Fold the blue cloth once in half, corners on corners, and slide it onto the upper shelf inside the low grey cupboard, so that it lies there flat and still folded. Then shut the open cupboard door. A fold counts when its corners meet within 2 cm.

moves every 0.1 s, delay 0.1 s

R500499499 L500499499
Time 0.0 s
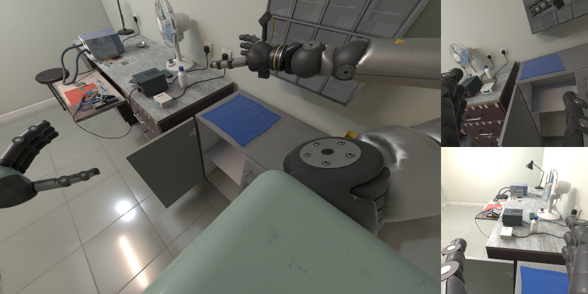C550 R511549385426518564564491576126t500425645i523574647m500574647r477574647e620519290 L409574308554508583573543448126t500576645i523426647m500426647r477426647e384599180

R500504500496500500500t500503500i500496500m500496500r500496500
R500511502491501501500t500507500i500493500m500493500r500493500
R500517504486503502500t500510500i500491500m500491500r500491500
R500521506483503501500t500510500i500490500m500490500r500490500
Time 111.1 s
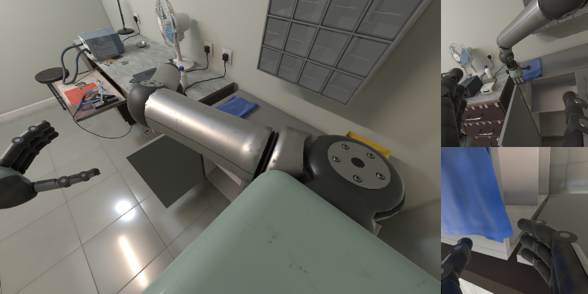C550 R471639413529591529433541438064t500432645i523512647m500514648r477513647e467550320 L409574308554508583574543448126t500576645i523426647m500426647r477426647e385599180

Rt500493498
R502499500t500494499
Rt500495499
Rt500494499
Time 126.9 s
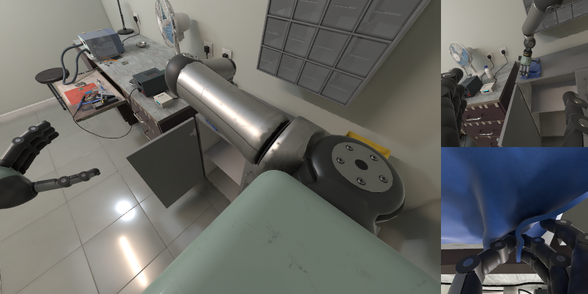C550 R490639428473588538426506433001t500494644i523541646m500512648r477510647e483545339 L409575308555508583573543448126t500576645i523426647m500426647r477426647e385599180

hold
hold
hold
R501501500i500509500
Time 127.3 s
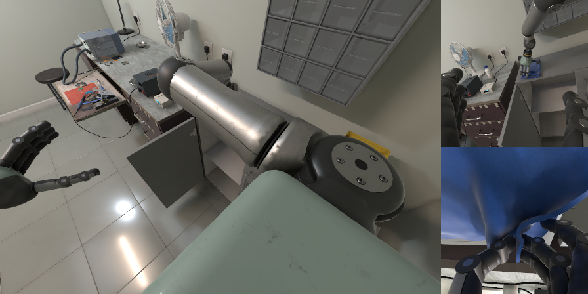C550 R490639428476588541426511433001t500494644i523542646m500512648r477510647e479545336 L409575308555508583573543448126t500576645i523426647m500426647r477426647e385599180

Ri500512500
hold
Ri500510500
Ri500508500
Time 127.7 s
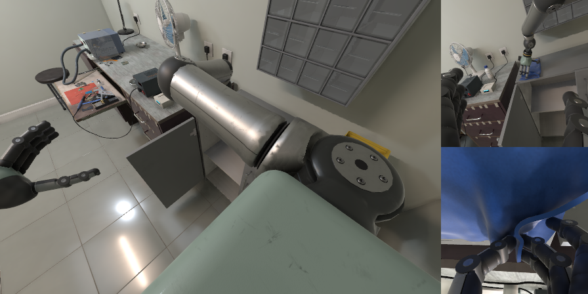C550 R490639428476588541426511433001t500494644i523550647m500512648r477510647e480545336 L409575308555508583573543448126t500576645i523426647m500426647r477426647e385600180

Ri500507500
hold
hold
hold
R498501500493500497500
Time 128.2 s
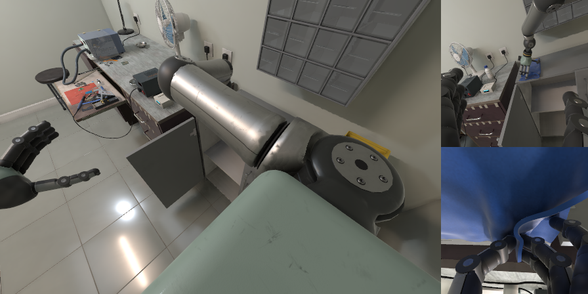C550 R490638428476588541426510433001t500494644i523553647m500512648r477510647e480545336 L409575308555508583573543448126t500576645i523426647m500426647r477426647e385600180

R495501500485500494500
R493501499483500492500
R492500496483500491500
R490500494484500491500
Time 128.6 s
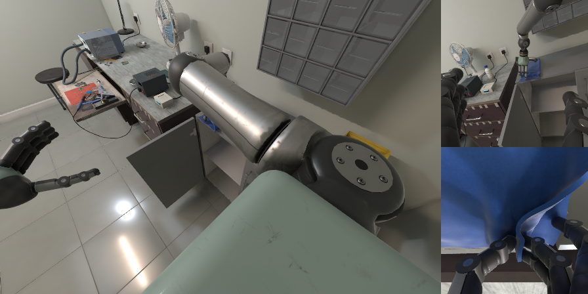C551 R488639427484596522427503432001t500494644i523556647m500512648r477510647e488545343 L409575308554508583574543448126t500576645i523426647m500426647r477426647e385599180

R490500494486499491500
R494500495491499493500
R497499497495500496500
R501499500498500498500
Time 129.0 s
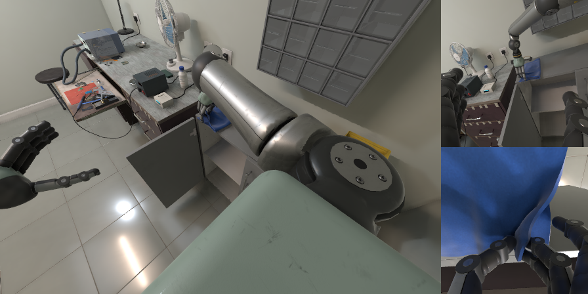C551 R484640425496600505427500431001t500494643i523557647m500512648r477510647e499548351 L409575308554509583573543448126t500576645i523426647m500426647r477426647e385599179

R506499503
R508500504
R508500505
hold
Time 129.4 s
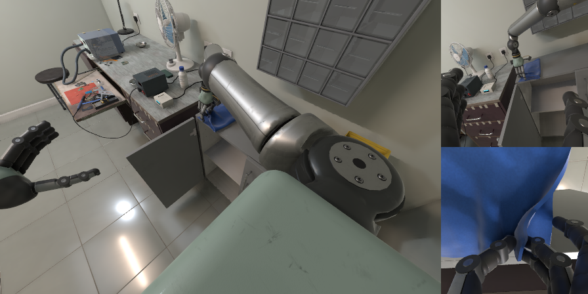C550 R486640427497600504427500431001t500494643i523557647m500512648r477510647e503550353 L409575308555508583573543448126t500576645i523426647m500426647r477426647e385599180

hold
R501499498
R501499498
hold
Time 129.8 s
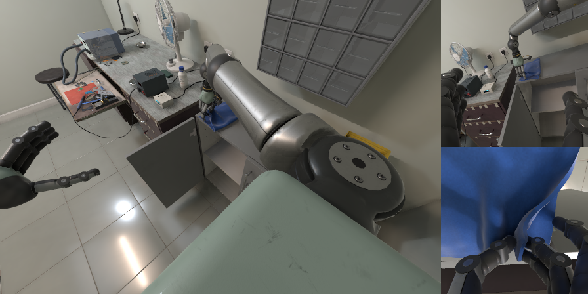C550 R487640428497600504427500431001t500494643i523557647m500512648r477510647e506551354 L409575308555508583573543448126t500576645i523426647m500426647r477426647e385599180

R502499499
R504498501500501501500
R505498502
R505498502501500500500
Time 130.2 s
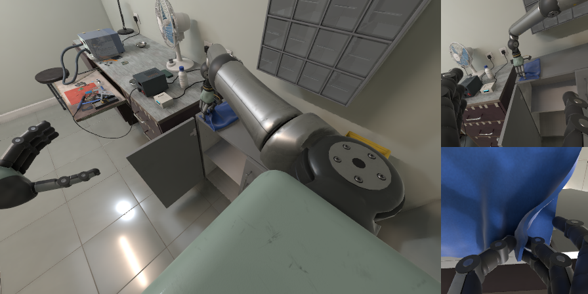C550 R488639429496600504427500432001t500494643i523557647m500512648r477510647e507551355 L409575308555508583573543448126t500576645i523426647m500426647r477426647e385599180

R504499501
hold
hold
hold
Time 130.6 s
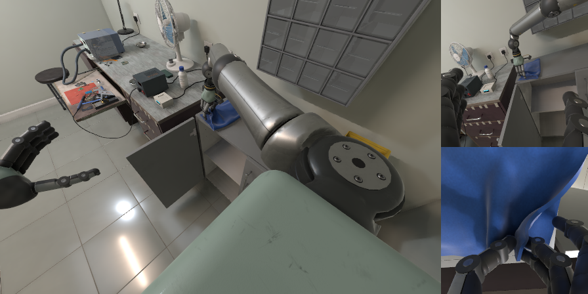C550 R489639430496600504427500432001t500494643i523557647m500512648r477510647e509551355 L409575308555508583573543448126t500576645i523426647m500426647r477426647e385599180

hold
R501499497
R501499496
hold
hold
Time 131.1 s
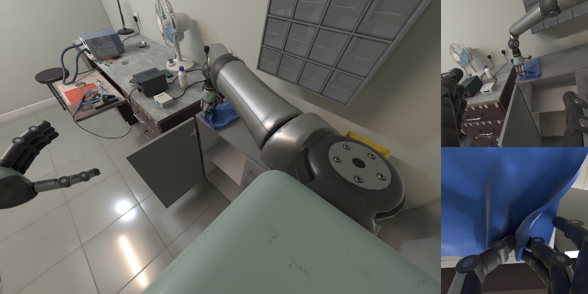C551 R489639430496600505427500432001t500494643i523557647m500512648r477510647e508551355 L409575308555508583573543448126t500576645i523426647m500426647r477426647e385599180

hold
Rm500506499r500506499
Rr500507499
Rm500513503r500514504
Rm500514503r500514503
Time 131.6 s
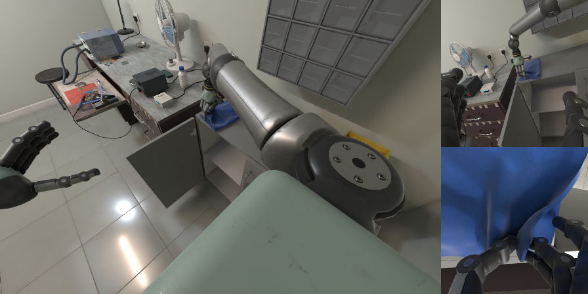C551 R489639430496600504427500432004t500496642i523557647m500517647r477515646e508551355 L409575308555508583573543448126t500576645i523426647m500426647r477426647e385599180

Rm500514502r500514503
Rm500512501r500513501
Rm500512500r500513501
Rm500511500r500512500
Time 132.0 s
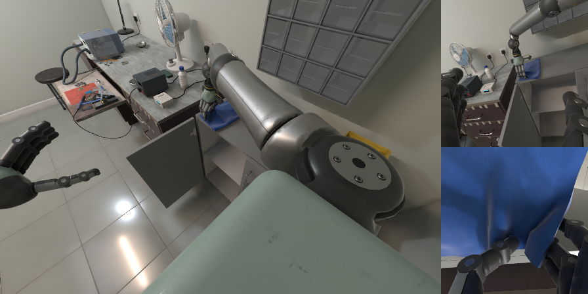C551 R489639430496600504427500432019t500497642i523557647m500534650r477532650e508551355 L409575308555508583573543448126t500576645i523426647m500426647r477426647e385599180

Rm500510499r500511499
Rm500510499r500510499
Rm500510498r500510498
Rm500510498r500510498
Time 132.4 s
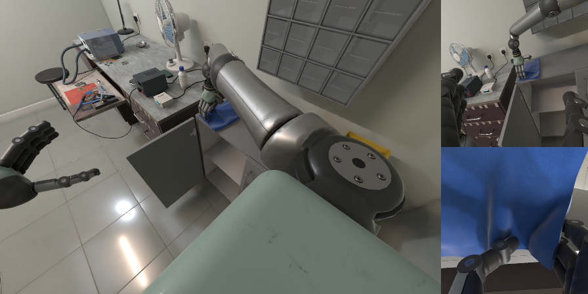C550 R489639430496600504427500432031t500497642i523557647m500546649r477545649e508551355 L409575308555508583573543448126t500576645i523426647m500426647r477426647e385599180

Rm500510498r500510498
Rm500507498r500508498
hold
hold
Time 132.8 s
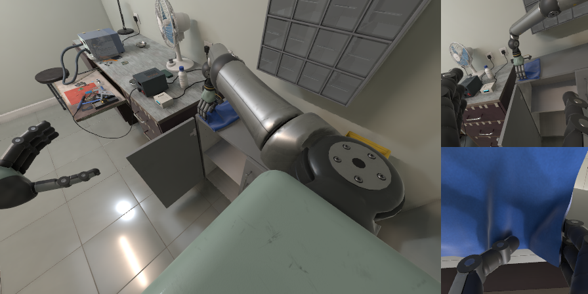C550 R489639430496600504427500432042t500497642i523557647m500556647r477556647e508551355 L409575308555508583573543448126t500576645i523426647m500426647r477426647e385599180

hold
R503500499502500501500
R506500502504500503500
R507498504505500505500
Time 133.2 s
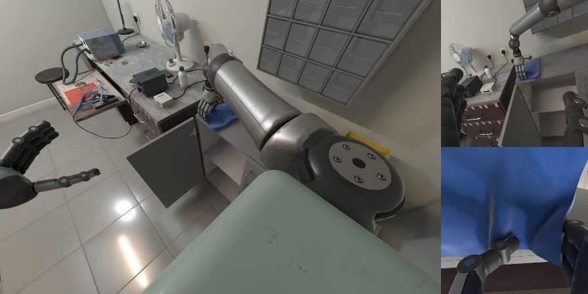C551 R490640430495600506427501432043t500497642i523557647m500557647r477558647e506550354 L409575308555509583573543448126t500576645i523426647m500426647r477426647e385599179

R509497506506500504500
R510497507506500503500
R509498506504500503500
R508498505503500502500
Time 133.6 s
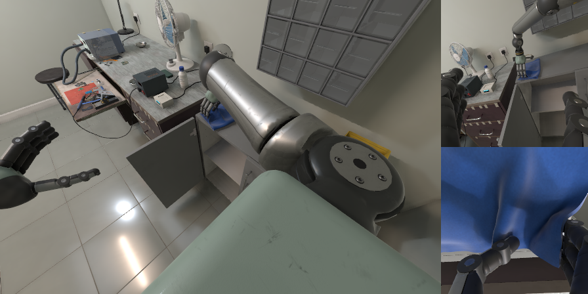C550 R493639434489598514427502432042t500497642i523557647m500557647r477558647e501548352 L409575308555508583573543448126t500576645i523426647m500426647r477426647e385599180

R507499504502500501500
hold
R502499499501500501500
hold
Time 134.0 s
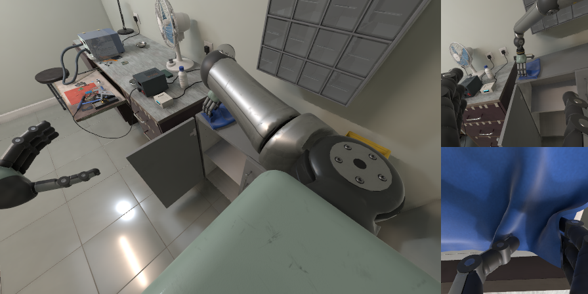C551 R495639435488598516427502432042t500497642i523557647m500557647r477558647e502548352 L409575308555508583573543448126t500576645i523426647m500426647r477426647e385599180

hold
hold
hold
R501499500
hold
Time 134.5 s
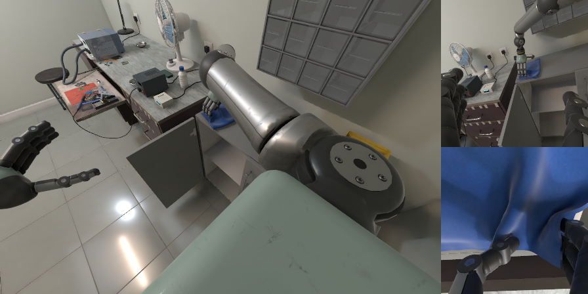C550 R495639435487598517427502432042t500497642i523557647m500557647r477558647e501548352 L409575308555508583573543448126t500576645i523426647m500426647r477426647e385599180

hold
R500499499
hold
hold
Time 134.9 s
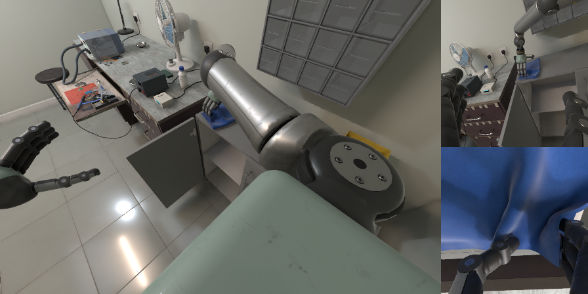C550 R495639436487598517427502432042t500497642i523557647m500557647r477558647e501548352 L409575308555508583573543448126t500576645i523426647m500426647r477426647e385599180

hold
R500500499499500496500
R499500499498500491500
R499500499499501490500
R499500499500501491500
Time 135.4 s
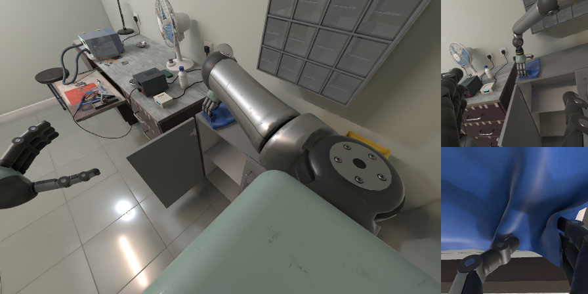C550 R495639436495599515427507432042t500497642i523557647m500557647r477558647e503550353 L409575308555508583573543448126t500576645i523426647m500426647r477426647e385599180

R500500498500500494500
hold
R501499498
hold
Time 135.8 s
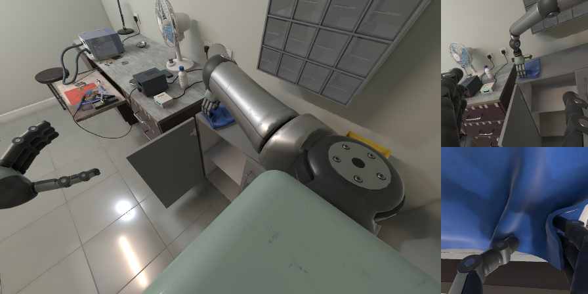C550 R495639436502599515428512432042t500497642i523557646m500557647r477558647e503550353 L409575308555508583573543448126t500576645i523426647m500426647r477426647e385599180

hold
hold
R501500498
hold
R501501498
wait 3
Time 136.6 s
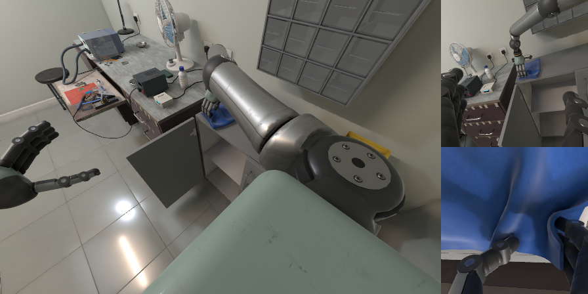C550 R495640436502599515428512432042t500497642i523557646m500557647r477558647e503551353 L409575308555508583573543448126t500576645i523426647m500426647r477426647e385599180

Ri500504500m500505500r500504500
Ri500502501m500502501r500502501
Rm500502501r500502501
Ri500502501m500502501r500502501
Ri500503501m500503501r500503501
Rm500504500r500504500
Ri500504500m500505500r500504500
Ri500505500m500505500r500505500
Ri500505500m500505500r500505500
Ri500505500m500505499r500505499
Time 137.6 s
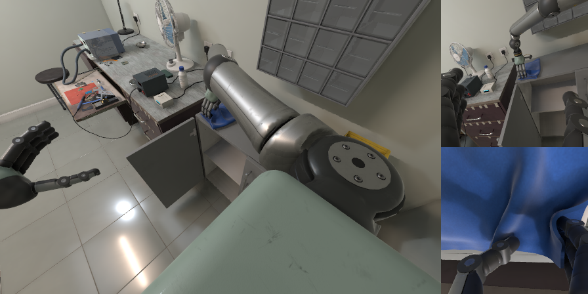C550 R495640436502599514428511432052t500498642i523562648m500567648r477568648e503551353 L409575308555508583573543448126t500576645i523426647m500426647r477426647e385600180

Ri500506500m500506499r500506499
Ri500506499m500506498r500506498
Ri500506499m500505499r500505499
Ri500507498m500503499
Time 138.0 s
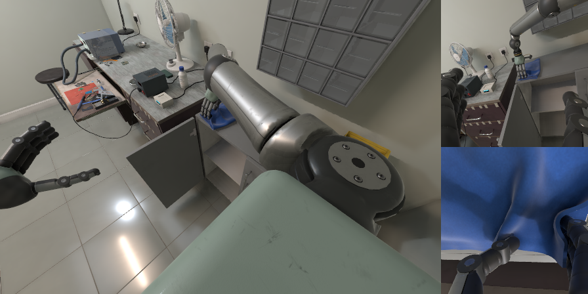C550 R495639436502599514428511432058t500498641i523567648m500574646r477574646e503551353 L409575308555508583573543448126t500576645i523426647m500426647r477426647e385600180

hold
Ri500506499
Ri500505499
R499500498i500504499
R497500496
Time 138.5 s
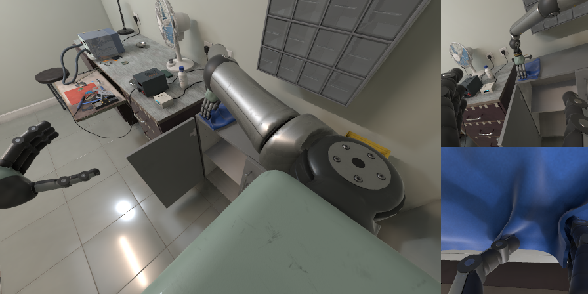C550 R495640436502599514428511432061t500498641i523574647m500576646r477577646e503551353 L409575308555508583573543448126t500576645i523426647m500426647r477426647e385600180

R495500494
R493500492
R493500492
R495500494
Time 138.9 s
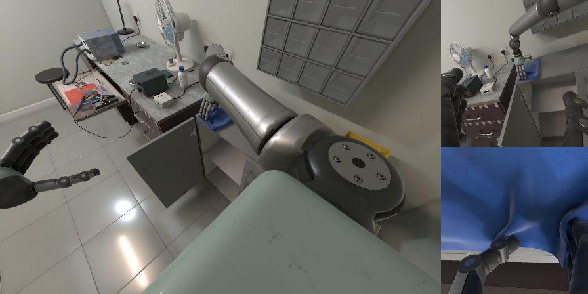C550 R493640434502599514428511432061t500498642i523575646m500576646r477577646e500550351 L409575308555508583573543448126t500576645i523426647m500426647r477426647e385599180

R497500496
R499500497
hold
hold
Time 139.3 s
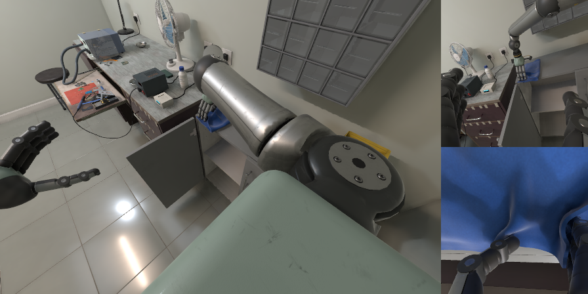C550 R491640432502599514428511432061t500498642i523575646m500576646r477577646e497549350 L409575308555508583573543448126t500576645i523426647m500426647r477426647e385599180

hold
R500503499499500501500
R501505500497500503500
R502505500496500504500
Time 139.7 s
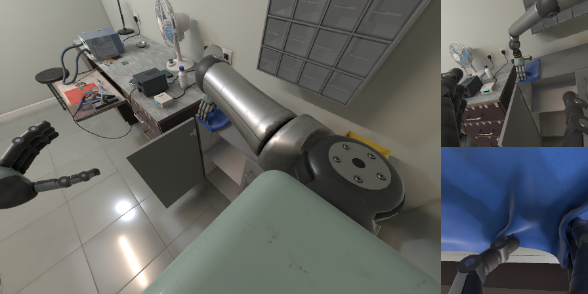C550 R491640432501599513428509432061t500498642i523575646m500576646r477577646e498550351 L409575308555508583574543448126t500576645i523426647m500426647r477426647e385600180

R502505501496500504500
R502503500
hold
hold
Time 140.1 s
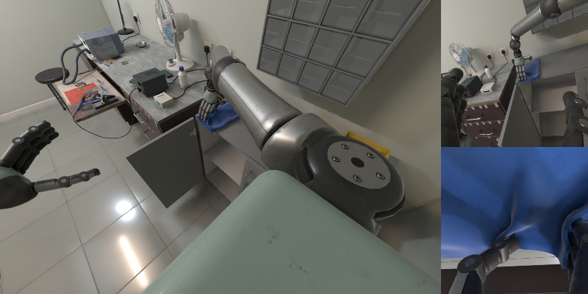C551 R491642432496600508427502431061t500498641i523577645m500576646r477577646e508552355 L409575308554509583573543448126t500576645i523426647m500426647r477426647e385600180

hold
hold
Rt500486503
Rt500487502
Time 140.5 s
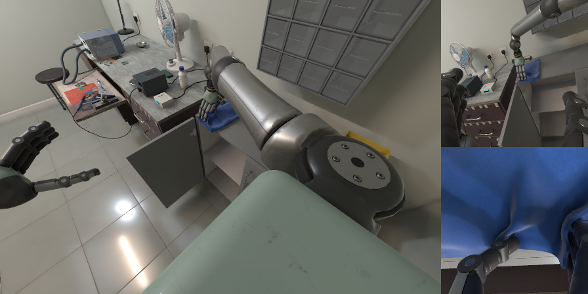C550 R491642433496600508427502431061t500498641i523577645m500576646r477577646e509552355 L409575308554508583573543448126t500576645i523426647m500426647r477426647e385599180

Rt500486502
Rt500489502
hold
Rt500494501
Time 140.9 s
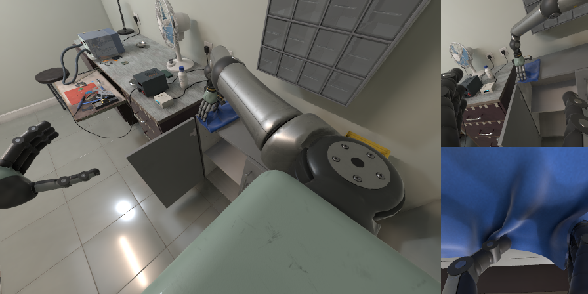C550 R491641433496600508427502431073t500486643i523576646m500576646r477577646e508552355 L409575308555508583573543448126t500576645i523426647m500426647r477426647e385600180

hold
hold
Rt500497501
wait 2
R500502498
R498503496
R496503494
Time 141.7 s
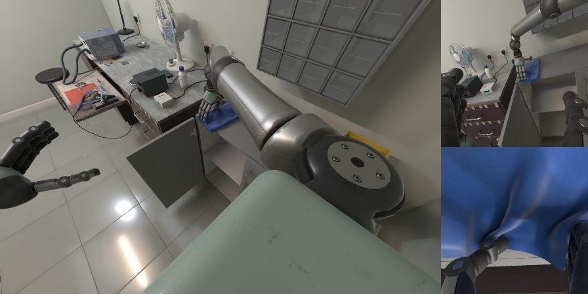C550 R490642432496600508427502431075t500483643i523576646m500576646r477577646e507552355 L409575308555508583573543448126t500576645i523426647m500426647r477426647e385600180

R494503493
R492503491
R493502491
R495502493
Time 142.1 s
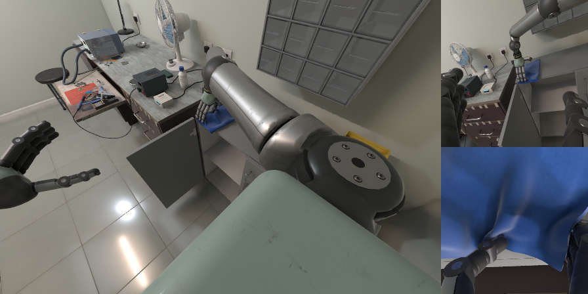C550 R488642430496600508427503431077t500482643i523576646m500576646r477577646e503551353 L409575308554508583573543448126t500576645i523426647m500426647r477426647e385600180

hold
hold
hold
hold
hold
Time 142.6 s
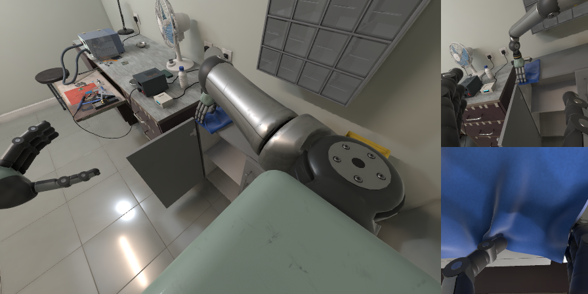C550 R487642429497600509427504431077t500482643i523576646m500576646r477577646e500551352 L409575308554508583573543448126t500576645i523426647m500426647r477426647e385600180

R499493496501501499500
R496483494503501496500
R487479488506500492500
R481482481508500488500
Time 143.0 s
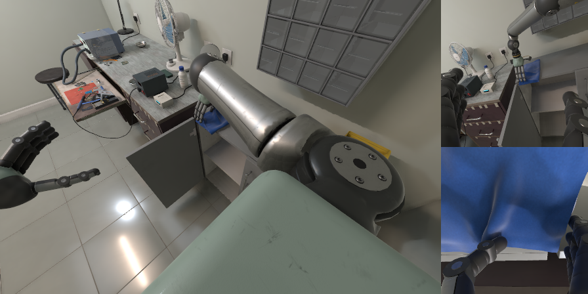C551 R486638428501599512427508432077t500481644i523576646m500576646r477577646e495548348 L409575308555509583573543448126t500576645i523426647m500426647r477426647e385599179

R476488476509501486500
R476494477509501487500
R485498486506501491500
R496500495
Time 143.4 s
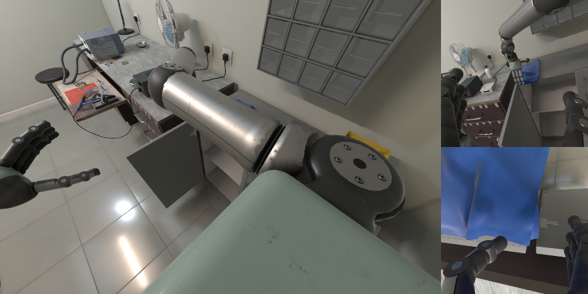C550 R476634419518595524430530435077t500481644i523576646m500576646r477577646e476547332 L410575308555508583574543448126t500576645i523426647m500426647r477426647e386599180

R502500500
hold
hold
hold
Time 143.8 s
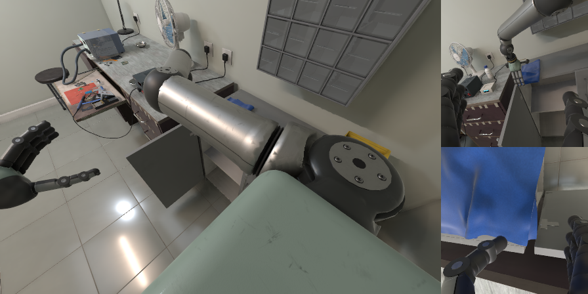C550 R476634419520595524430531436077t500481644i523576646m500576646r477577646e473548329 L409575308555508583573543448126t500576645i523426647m500426647r477426647e385599180

R501499499t500497500i500498501m500498501r500499500
Rt500484501i500497500m500497500r500500499
Rt500474504i500485505m500485505r500487505
Rt500475503i500485505m500485505r500485505
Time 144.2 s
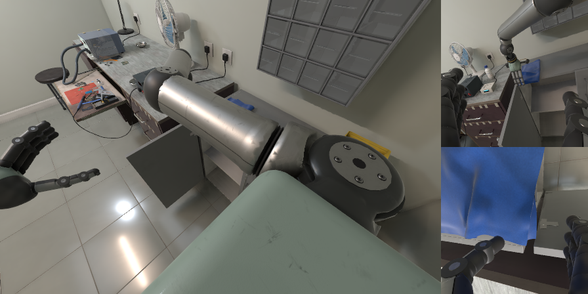C550 R476634419520595524430531436082t500474644i523573646m500573646r477575646e473548329 L409575308554508583574543448126t500576645i523426647m500426647r477426647e385599180

Rt500476500i500485504m500485504r500485505
Rt500478497i500485503m500485503r500485503
Rt500480496i500485502m500485502r500485502
Rt500485497i500485501m500485501r500485502
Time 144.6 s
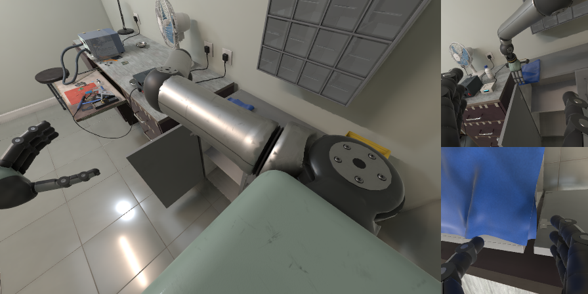C550 R476634419520595524430531436091t500443645i523552652m500552652r477554652e473548329 L409575308554508583574543448126t500576645i523426647m500426647r477426647e385599180

Ri500485501m500485501r500485501
Rt500494499i500485500m500485500r500485500
Rt500495500i500485499m500485499r500485500
Rt500496500i500485499m500485499r500485499
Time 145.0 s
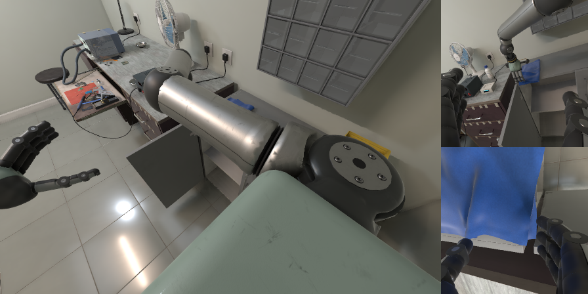C550 R476634419520595524430531436085t500434643i523536653m500536653r477538653e473548329 L409575308554508583574543448126t500576645i523426647m500426647r477426647e385599180

Rt500496500i500485498m500485498r500485498
Rt500495500i500485497m500485497r500485498
Rt500495500i500488497m500486497r500487497
Rt500494499i500491497m500489496r500490497
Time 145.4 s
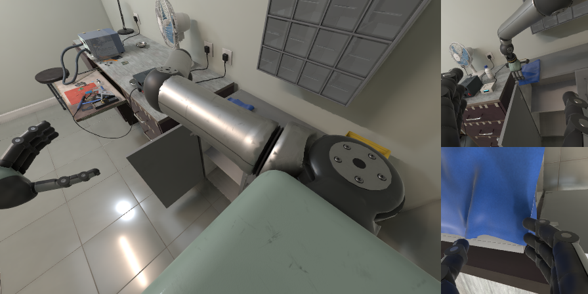C550 R476634419520595524430531436072t500428643i523518650m500518650r477520651e473548329 L409575308554508583574543448126t500576645i523426647m500426647r477426647e385599180

Rt500493498i500494497m500492497
Rt500493498i500496498r500495497
Rt500493498
Rt500493497
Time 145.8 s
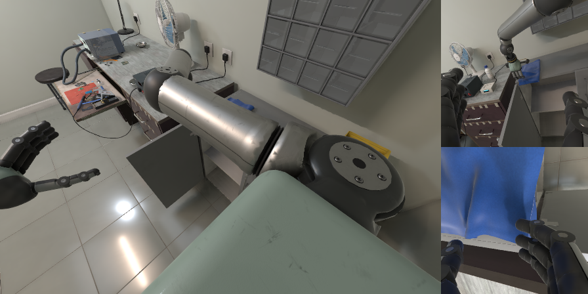C550 R476634419520595524430531436071t500420642i523510647m500508647r477511648e473548329 L409575308554508583574543448126t500576645i523426647m500426647r477426647e385599180

R504500501498500502500t500493497
R507500503494500506500t500492496
R511500505491500510500t500493496
R514500505489499512500t500492495
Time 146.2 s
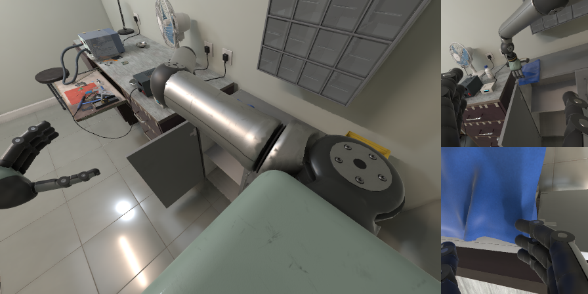C550 R478634420515597519429524434079t500411638i523510647m500508647r477510647e477547333 L410575308555508583574543448126t500576645i523426647m500426647r477426647e386600180

R514501505488499513500t500492495
R511502504488500512500
R510504503489500511500t500498498e555506536
R506506502491499509500t500499499e552511529
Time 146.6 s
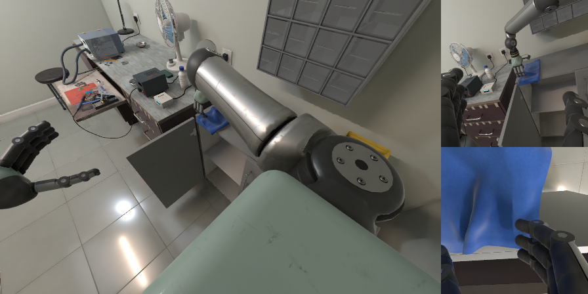C550 R482635422497600502427499432087t500404632i523510647m500508647r477510647e494545348 L409575308554508583573543448126t500576645i523426647m500426647r477426647e385600180

R503504501495500507500t500499499e538514519
R502501500498500504500e520509509
hold
R500499496500500500500
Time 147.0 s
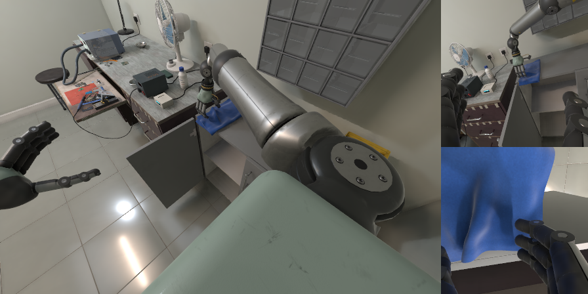C551 R483637423489599495428488432087t500403632i523510647m500508647r477510647e509549356 L409575308555509583573543448126t500576645i523426647m500426647r477426647e385600179

hold
hold
R502503498
R501506498499500501500
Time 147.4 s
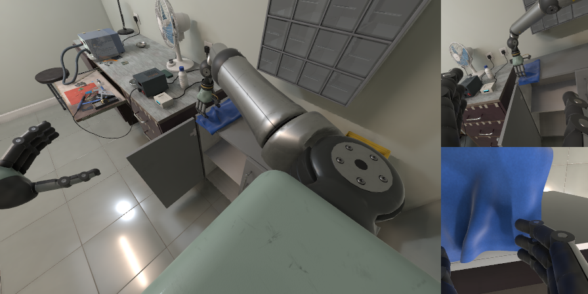C550 R483637423489599495428489432088t500403632i523510647m500508647r477510647e509548355 L409575308555508583573543448126t500576645i523426647m500426647r477426647e385600180

R501507497
R502506498499500502500
R501506497
R502504498
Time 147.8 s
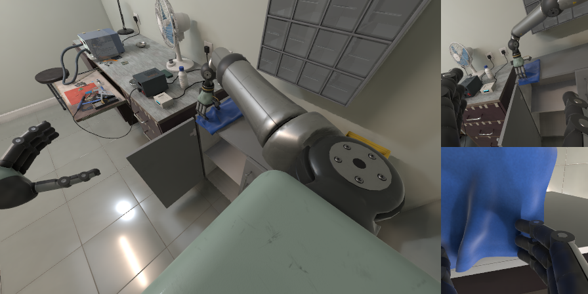C550 R483641423488599493428486432088t500403632i523510647m500508647r477510647e512551357 L409575308555508583573543448126t500576645i523426647m500426647r477426647e385600180

R500502497500500501500
hold
hold
Ri500507499m500507499r500507499
Rm500506499
